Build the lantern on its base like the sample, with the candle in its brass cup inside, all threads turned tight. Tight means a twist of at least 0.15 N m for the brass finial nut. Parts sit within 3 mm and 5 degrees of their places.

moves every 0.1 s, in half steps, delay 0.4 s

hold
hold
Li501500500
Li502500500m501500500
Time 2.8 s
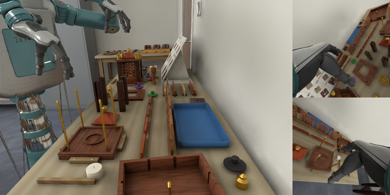C520 R433527380500600500590500457096t515488623i524605624m506606625e355506353 L462502493501600500410501543096t515512623i524395624m506394625e445492566

Lm502500500
Li502500500
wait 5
Ri501500500
Ri502500500m501500500
Rm502500500
Rm502500500
hold
Ri501500500
hold
hold
B501497502
B504491506
B509482511
B514472517
B518463523
B521457527
B524451531
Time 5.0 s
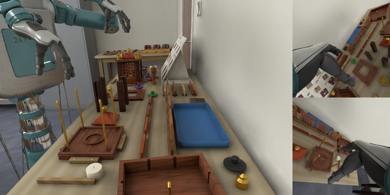C520 R434526379500600500591500458096t515488623i524605624m506606625e356506352 L462502493501600500409501542096t515512623i524395624m506394625e444492565

B527446534
B529442537
B530440538
B530440538
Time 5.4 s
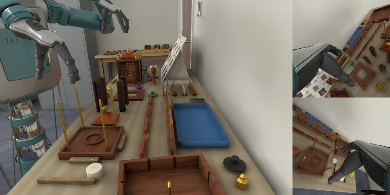C520 R442526367500600500593500465096t515488623i524605624m506606625e364506336 L461502482501600500407501536096t515512623i524395624m506394625e438492555

B530441538
B529443536
B527446534
B525451531
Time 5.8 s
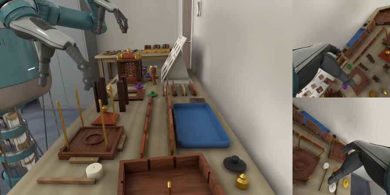C520 R455527350500600500597500475096t515488623i524605624m506606625e381506311 L461502466501600500403501525096t515512623i524395624m506394625e430492537

B522457528
B518464523
B513472518
B509481512
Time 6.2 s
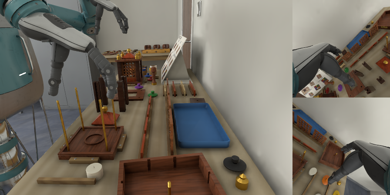C520 R469527335500600500599500486096t515488623i524605624m506606625e400506288 L463502451501600500401501514096t515512623i524395624m506394625e424492518

B505490506
hold
hold
hold
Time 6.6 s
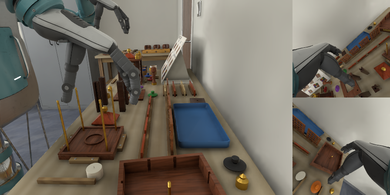C520 R479527327500600500600500492096t515488623i524605624m506606625e414506274 L465502443501600500400501508096t515512623i524395624m506394625e422492505

hold
hold
hold
hold
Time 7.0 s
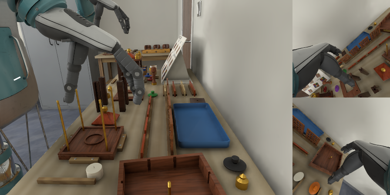C520 R479526327500600500600500493096t515488623i524605624m506606625e417506272 L465502442501600500400501507096t515512623i524395624m506394625e422492503

R493500499503492497500t500502501i500494501m500497500 L505510514500506500500t500498501i500506501m500503500e473490521
R484498498507480493500t500508501i500489501m500492500 L510522530500514500500t500492501i500511501m500508500e440478545
R472496497513464487500t500512501i500486501m500488500 L514540554500524500500t500488501i500514501m500512500e403468558
R463496494519454485500t500513501i500488500m500488500 L515554569499532501500t500487501i500511500m500512500e379452562
R456498492523446486500i500489500m500488500 L510564579499538501500i500504500m500510500
